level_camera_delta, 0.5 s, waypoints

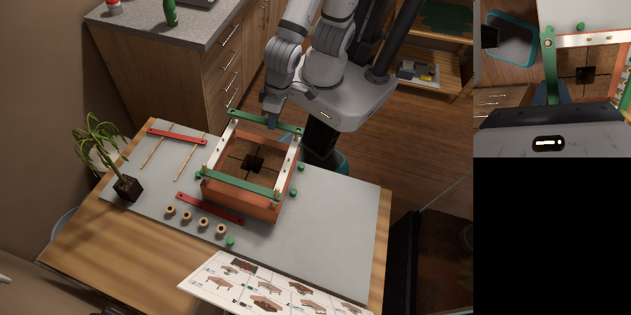R 98 597 544, 0 100 0, -37 0 -93, 21. Camera 797, -1 82 57, 100 1 0

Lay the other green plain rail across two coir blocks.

R501537501500500500479
